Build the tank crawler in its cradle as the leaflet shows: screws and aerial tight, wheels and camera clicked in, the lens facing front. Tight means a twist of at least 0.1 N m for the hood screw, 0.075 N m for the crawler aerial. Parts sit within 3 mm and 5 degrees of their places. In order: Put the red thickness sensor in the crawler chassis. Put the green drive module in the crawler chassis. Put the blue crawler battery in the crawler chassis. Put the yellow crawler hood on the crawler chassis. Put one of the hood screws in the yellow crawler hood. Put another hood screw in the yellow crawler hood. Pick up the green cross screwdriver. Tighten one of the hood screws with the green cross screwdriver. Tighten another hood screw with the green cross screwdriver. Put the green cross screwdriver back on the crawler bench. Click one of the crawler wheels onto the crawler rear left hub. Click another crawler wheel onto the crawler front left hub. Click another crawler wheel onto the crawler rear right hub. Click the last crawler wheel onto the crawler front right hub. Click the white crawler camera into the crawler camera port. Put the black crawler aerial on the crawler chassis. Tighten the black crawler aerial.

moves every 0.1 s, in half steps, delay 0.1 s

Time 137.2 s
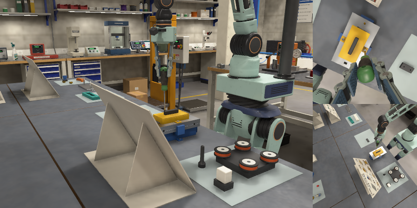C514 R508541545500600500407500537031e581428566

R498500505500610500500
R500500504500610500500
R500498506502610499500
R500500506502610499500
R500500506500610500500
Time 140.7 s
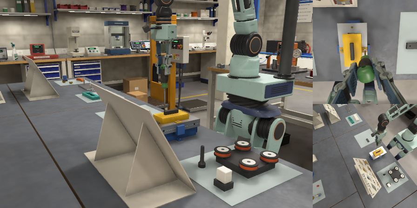C514 R507538545500600500423500564031e582427567

R500500500500486500500
hold
hold
R500506500
R502512499499506498500
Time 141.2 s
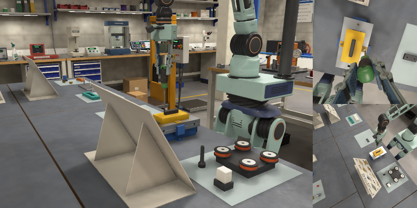C514 R507539545500600500412500548031e582427567

R500508500499526498500
R498502501500550500500
R499500503500574500500
R500500504500592500500
R498500505500600500500
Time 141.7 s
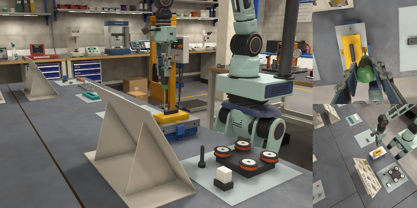C514 R507540545500600500442500582031e581428566

R500500504500600500500
R500500506500600500500
R502500506500598500500
R502498504500598500500
R502498504502596499500
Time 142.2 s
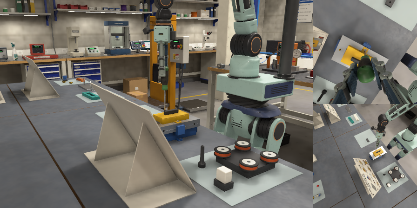C514 R507540547500600499533501594031e582427565

R502500504502584499500
R503500503500566500500e505500491
R503500503500550500500
R502500499500540500500
R502500499500544500500
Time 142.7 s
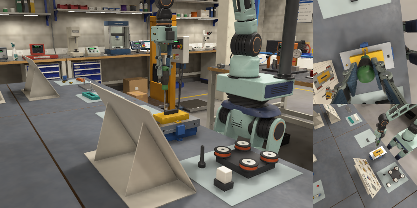C514 R508540547500600500585500553031e583427564

R503498501500550500500
R503498501500554500500
R503500501500554500500
R503500501500556500500
R504500498500554500500
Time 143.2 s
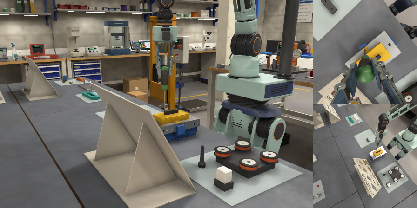C514 R509540548500600500600500507031e583427563

R504500498500546500500
R502500499500534500500
R500498500500520500500
hold
hold
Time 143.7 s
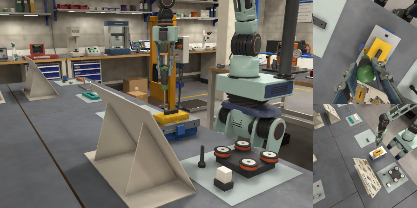C514 R509540547500600500597500474031e584427563

hold
R502500499500512500500
R502500499500526500500
R502500499500536500500
R502500499500542500500
R502500499500538500500
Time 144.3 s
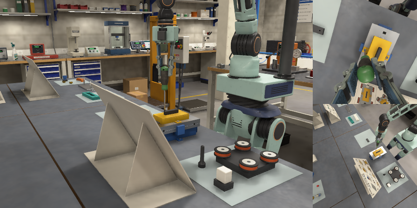C514 R509540547500600500591500458031e584427563

R502500499500528500500
R502498499500516500500
R500498500
hold
hold
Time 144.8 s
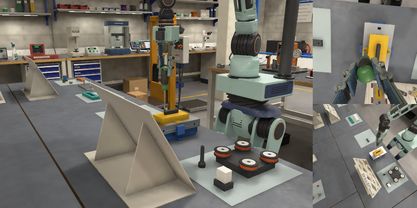C514 R510540547500600500579500439031e585427563

R500490500
R500484500500496500500
R500488500500474500500
R496496502500448500500
R494498502500424500500
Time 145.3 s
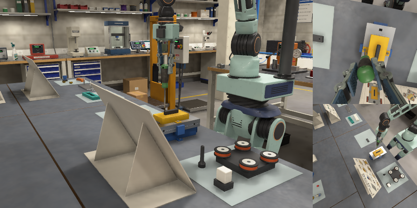C514 R510538547500600500587500450031e585427564

R496500502500406500500
R496500502500400500500
R496500500500400500500
R495498498500400500500
R495498498500400500500
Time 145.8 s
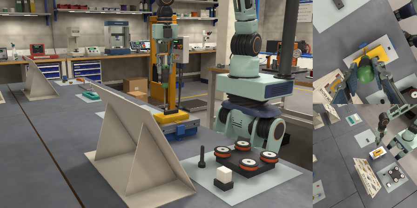C514 R508538547500600500593500537031e584427565

R495500498500398500500
R497500497498398501500
R498500496498400501500
R498500496500398500500
R498500494500398500500
